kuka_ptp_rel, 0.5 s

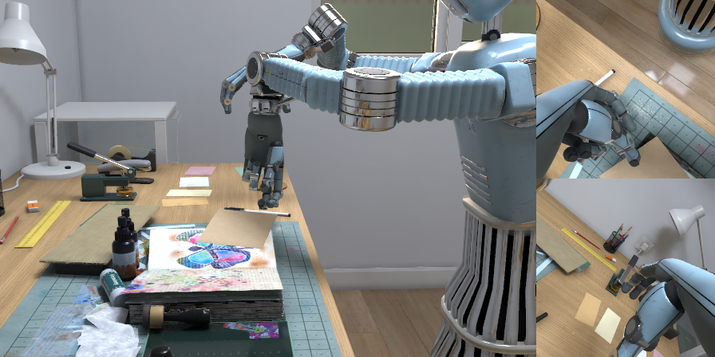R joints 79 66 -33 125 57 -98 64, 581 -142 220, 0 0 -100, 100 0 0, 108, tips 16 23 126, 25 155 127, 7 155 127, -11 156 122, -28 156 103. L joints 95 43 -65 88 83 -100 -40, 573 93 80, 22 78 -58, 11 57 81, 30, tips 16 -66 127, 26 -112 127, 7 -112 127, -9 -63 71, -21 -61 63. Torso joints 227. Camera 634 1281 406, -5 -97 -24, -100 5 0

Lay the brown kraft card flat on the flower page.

L: PTP_REL {A1 -1.70, A2 -0.11, A3 -0.69, A4 0.15, A5 -1.43, A6 1.43, A7 -0.42}
L: GRIP(30.3)
